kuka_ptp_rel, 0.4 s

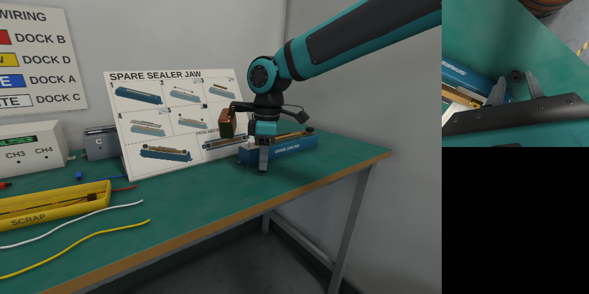R joints -8 -5 118 0 66 -33, 575 72 31, 0 0 -100, -66 75 0, 42. Camera 230 461 278, 76 -54 -37, -58 -81 -1

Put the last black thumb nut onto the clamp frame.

PTP_REL {A1 -0.07, A2 0.00, A3 0.21, A4 0.00, A5 -0.22, A6 0.07}
